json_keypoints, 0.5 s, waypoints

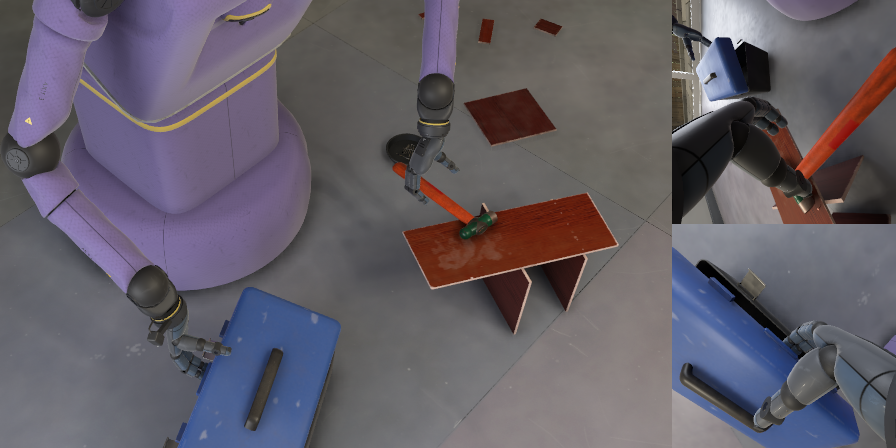R 491 -349 227, 77 42 -47, -41 -23 -88, 83, tips 17 -11 104, 26 94 106, 7 94 106. L 532 241 266, 51 25 -82, 15 91 37, 75, tips 17 5 106, 26 -85 107, 7 -85 107. Camera 1210 -840 1622, -43 48 -76, 74 68 2
{"right": {"points": [398.0, -399.8, 283.4, 512.2, -337.7, 271.9, 469.7, -361.0, 181.5], "thumb": [16.6, -10.7, 104.2], "index": [26.3, 93.8, 106.1], "middle": [7.2, 93.8, 106.1]}, "left": {"points": [470.6, 210.9, 364.8, 539.0, 284.2, 283.7, 524.4, 197.5, 248.3], "thumb": [16.9, 4.9, 105.6], "index": [26.3, -85.5, 106.8], "middle": [7.2, -85.5, 106.8]}}

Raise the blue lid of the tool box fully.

{"right": {"points": [454.4, -367.9, 382.1, 569.4, -307.0, 371.9, 527.5, -329.4, 281.0], "thumb": [16.6, -11.4, 103.9], "index": [26.3, 88.5, 107.1], "middle": [7.2, 89.8, 107.1]}, "left": {"points": [470.3, 211.3, 364.7, 539.1, 284.6, 283.9, 524.5, 197.9, 248.4], "thumb": [16.9, 4.6, 106.0], "index": [26.3, -84.8, 106.6], "middle": [7.2, -86.8, 106.6]}}
